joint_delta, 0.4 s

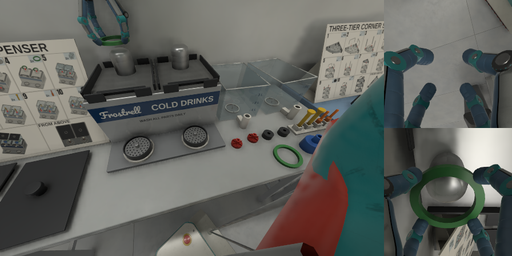R joints 89 29 -81 51 96 -85 -72, 598 -153 1008, 0 0 -100, -35 94 0, 73, tips 0 -43 123, 43 0 123, 0 43 123, -43 0 123. L joints 93 105 -121 135 -99 57 -45, 273 429 943, 1 0 -100, 0 -100 0, 45, tips 0 30 123, 29 0 123, 0 -29 123, -29 0 123. Torso joints 499. Base. Head -40 47. Camera 138 -51 1092, 52 -44 -73, -64 -77 0

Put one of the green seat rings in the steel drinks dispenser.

R492487498478492508489485t500510499i487500498m500486498r514500498 L500500500500500500500501i501500500m500499500r499500500 B500500500
